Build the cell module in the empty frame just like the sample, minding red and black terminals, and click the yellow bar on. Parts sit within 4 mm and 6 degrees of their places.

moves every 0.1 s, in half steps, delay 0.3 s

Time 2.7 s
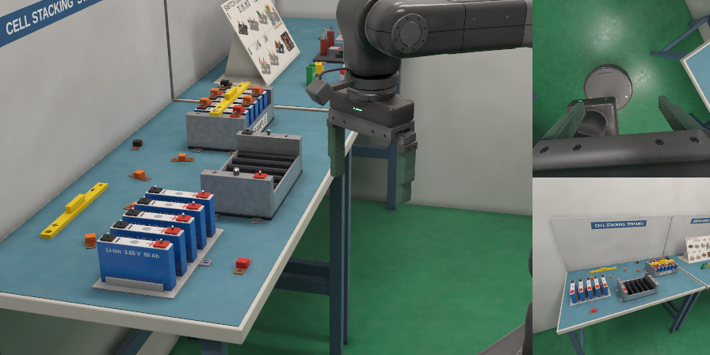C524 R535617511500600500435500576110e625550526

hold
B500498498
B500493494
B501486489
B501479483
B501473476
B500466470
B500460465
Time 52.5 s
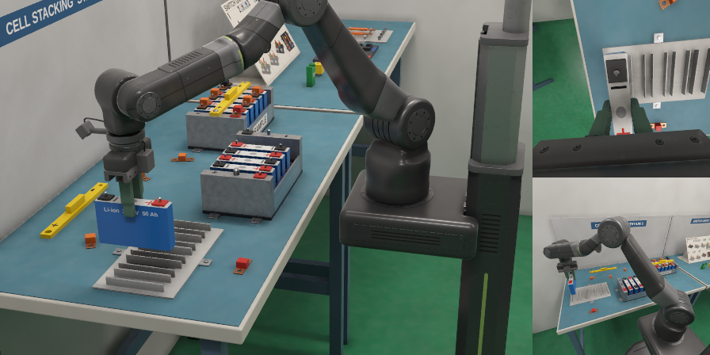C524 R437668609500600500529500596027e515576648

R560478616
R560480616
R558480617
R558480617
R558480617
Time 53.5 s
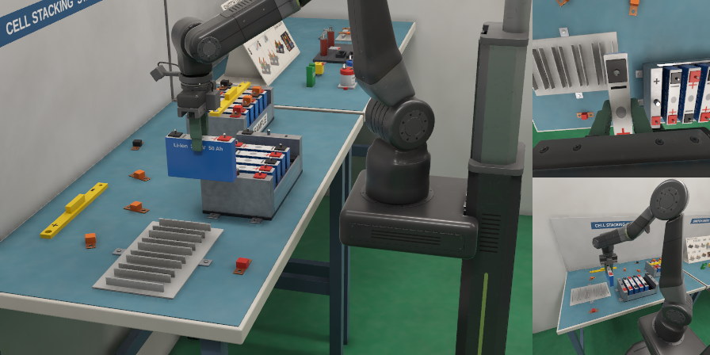C524 R467660669500600500529500596027e545553681

R558486617
R558486617
R558490617
R555492616
R553496610
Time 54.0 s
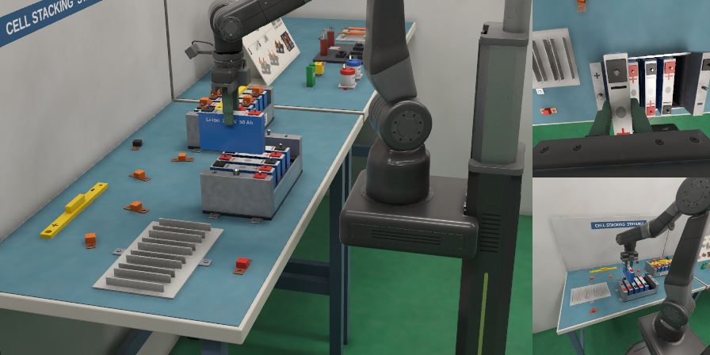C524 R481658697500600499529500596027e558550689

R549500601
R536504574
R521506543
R508502518
hold
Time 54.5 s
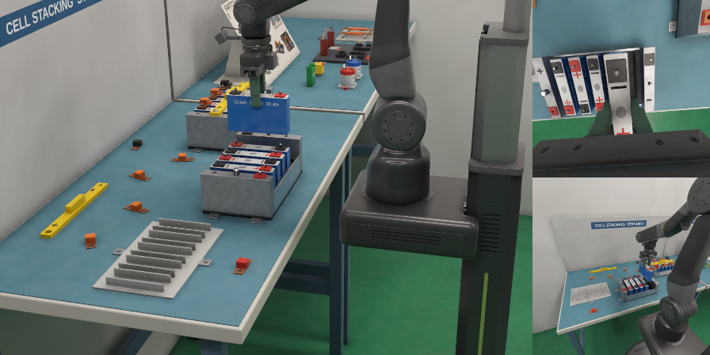C524 R495658726500600499529500596027e565550692

hold
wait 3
R499496498
hold
R501496497
hold
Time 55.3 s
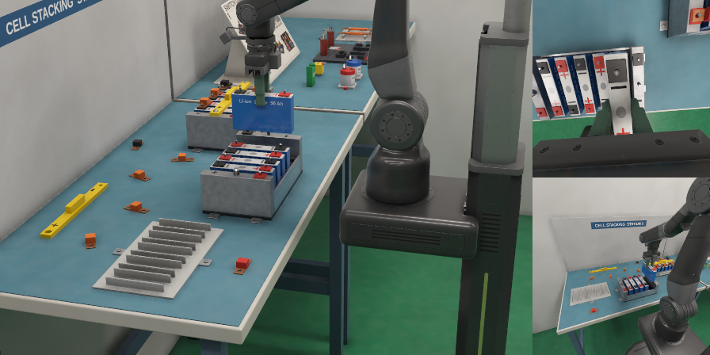C524 R496659729500600500529500596027e564550693

hold
hold
R502512499
R502532499
R502558499
R502572499
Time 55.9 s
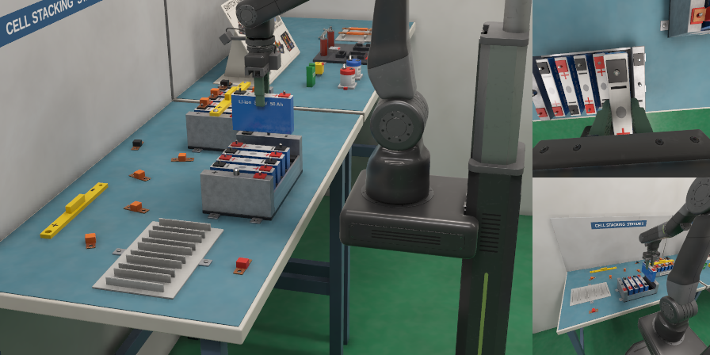C524 R496661729500600500529500596027e563550693

R502568499
R502552499
R502552499
R502556499
R502546499
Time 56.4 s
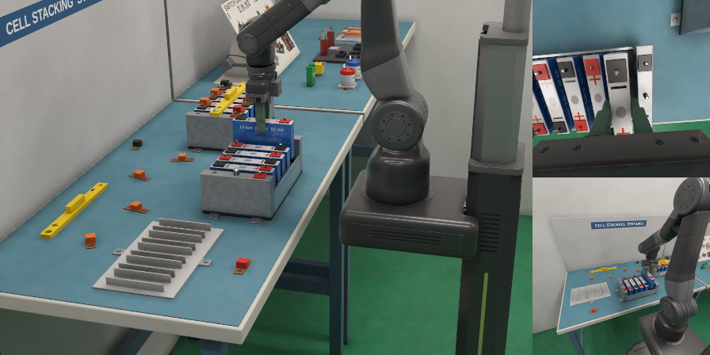C524 R496679729500600500529500596027e550552697

R502526499
R502508499
hold
hold
R502502499501500502510
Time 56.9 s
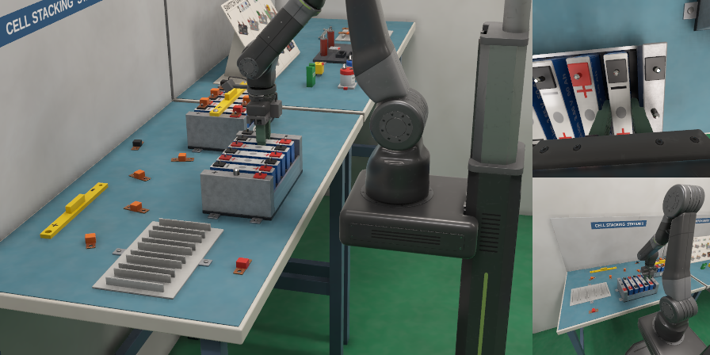C524 R496689729500600500529500596027e540555700

R502502499501500502505
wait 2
R502502499
hold
R502490499
R502474499
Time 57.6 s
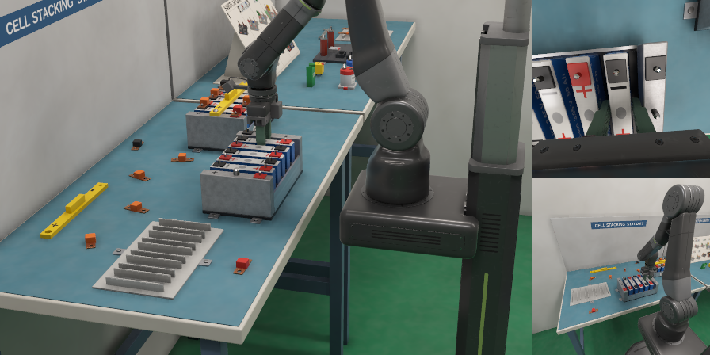C524 R496690729500600500529500596032e540555700

R500452500
R498434501
R483436511500500500504
R462458527500498500500
R433484548
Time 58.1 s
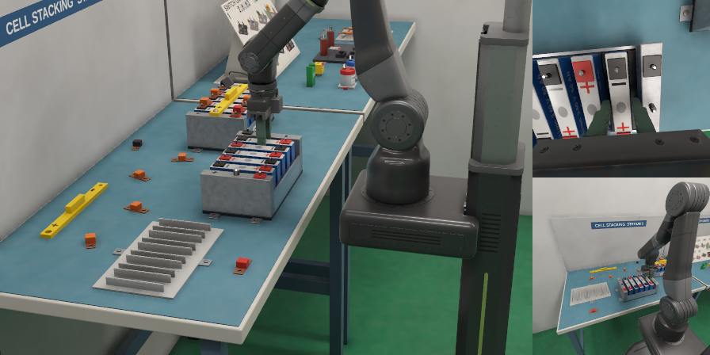C524 R496683729500600500529500596032e548552698

R409500562501496502500
R395512570502496504500
R394516573500496504500
R394520573500496504500
R396520572502494506500
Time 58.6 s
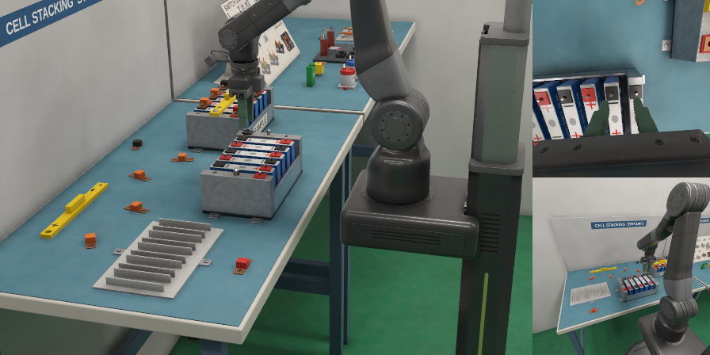C524 R480676740499600500527500596036e536556704

R396522572502494506500
R396522572502494506500
R394524573502494506500
R396524572502496506500
R395524570502496506500
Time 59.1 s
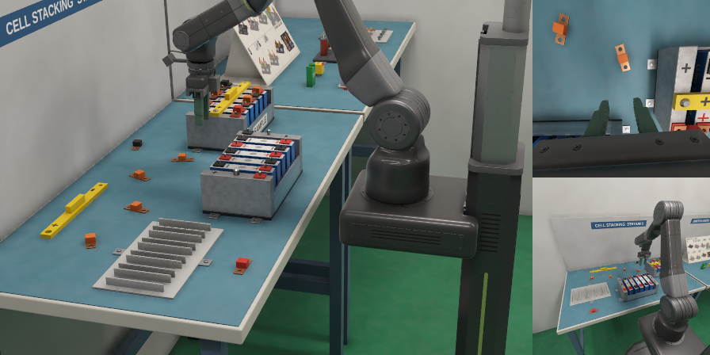C524 R451681760495600500522501598036e513571717

R395526570502496506500
R399528569502496506500
R404530566502496506500
R424528552
R454528530501498502500
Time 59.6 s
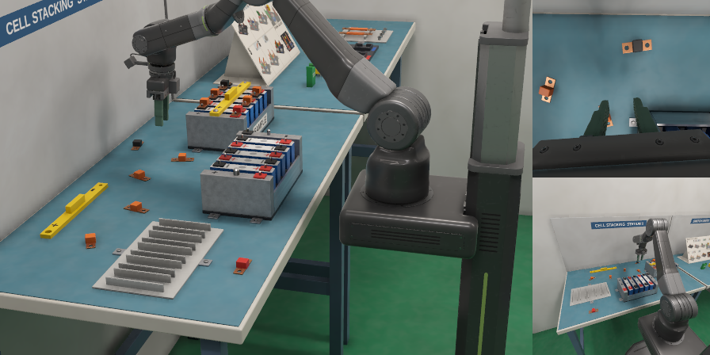C524 R423689779492600501518500598036e494594729

R479518513
R494508502
hold
hold
hold
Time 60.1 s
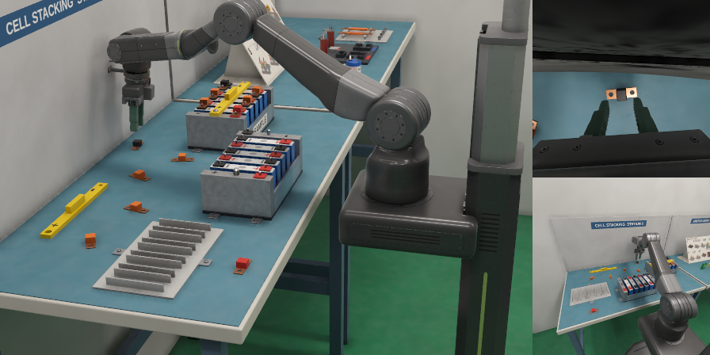C524 R409695789491600501516500599036e486610735

hold
hold
R501496497
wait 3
R502508499
R502520499500498500500
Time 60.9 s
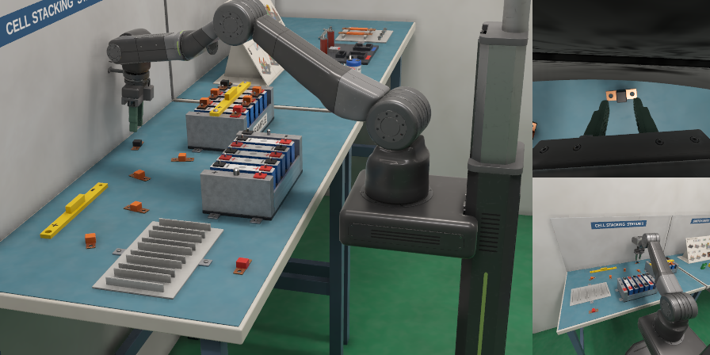C524 R408695789490599501516500599036e485610734

R501536497
R501542497
R501536497
R502524499501500502500
R502512499
hold
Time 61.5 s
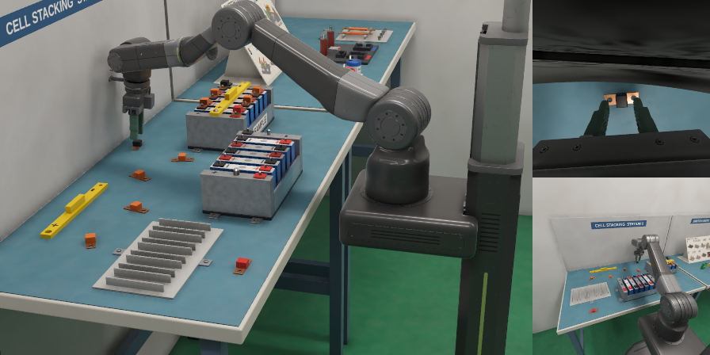C524 R408703789490600501515500599036e484614735

hold
R501498497500500500464
hold
hold
hold
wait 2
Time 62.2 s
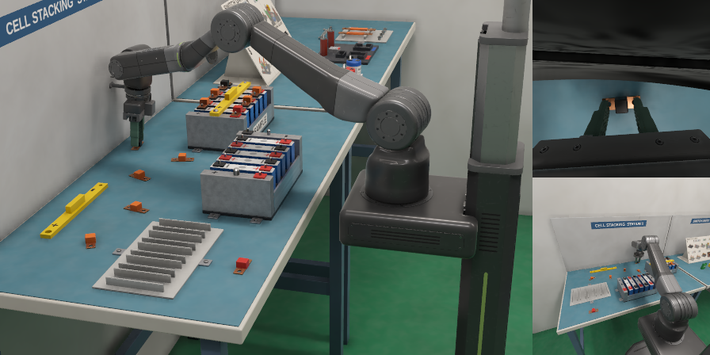C524 R408706789490599501515500599035e484615735

R502494499
R502480499
R502460499
R504436498
R505422496
R522434484
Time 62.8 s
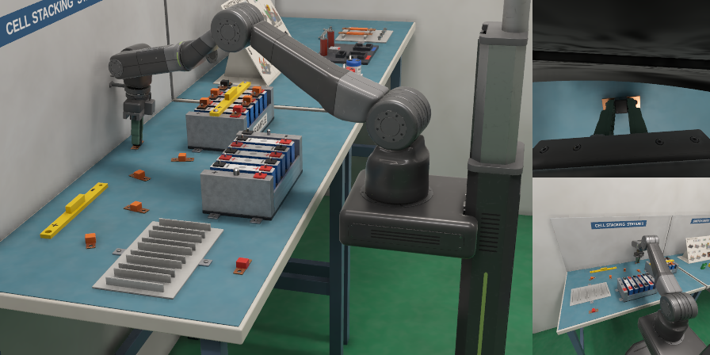C524 R408703789490599501515500599018e484613735

R541458470
R570468451500504500500
R593468437
R606466427499506498500
R608468426499506498500
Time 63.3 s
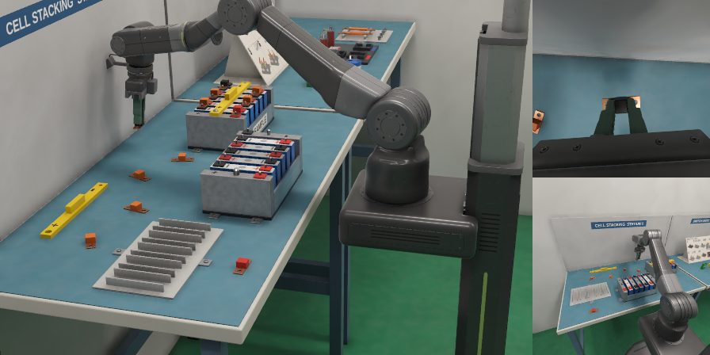C524 R414689785489599502515500599018e493596730

R608468426499506498500
R608466426499506498500
R608466426499506498500
R608468426500506500500
R608470426500508500500
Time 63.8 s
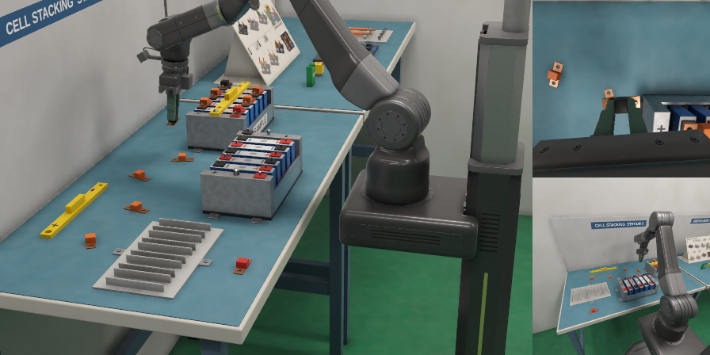C524 R442680766489599502521500598018e514570717

R609472428499506498500
R605478430499504498500
R596486435499504498500
R571496453499504498500
R542504471
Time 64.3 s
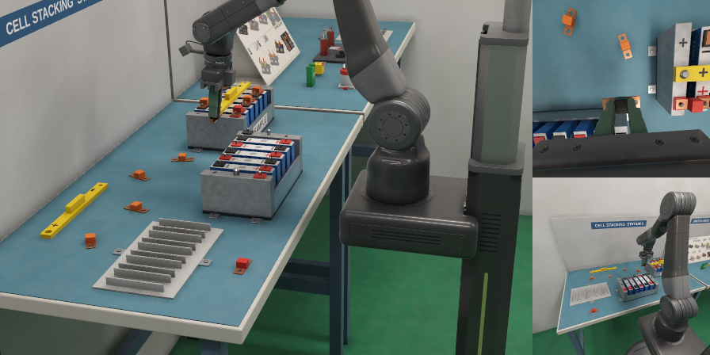C524 R471673747489599503526500596018e539555703

R518506486
hold
hold
hold
hold
